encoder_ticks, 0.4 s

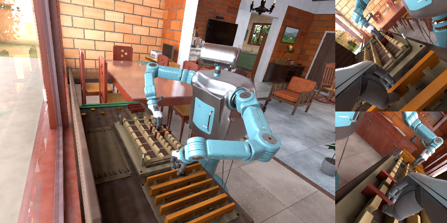R joints 107 42 -109 113 104 -39 -28, 439 -69 33, -1 1 -100, 1 100 1, 5, tips 15 36 124, 24 56 125, 7 56 125. L joints 74 60 -62 84 111 -79 -73, 512 315 29, 0 0 -100, 0 100 0, 5, tips 15 -36 124, 24 -57 125, 7 -57 125. Torso joints 203. Base. Camera 907 827 586, -47 -79 -40, -88 46 13
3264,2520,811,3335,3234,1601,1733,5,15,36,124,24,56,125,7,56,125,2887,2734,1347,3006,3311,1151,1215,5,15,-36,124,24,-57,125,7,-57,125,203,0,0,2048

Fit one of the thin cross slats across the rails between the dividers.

3262,2519,811,3332,3235,1601,1732,0,16,49,120,23,50,123,5,49,122,2919,2739,1364,3017,3318,1114,1246,0,17,-47,120,22,-51,124,6,-51,123,203,0,0,2048
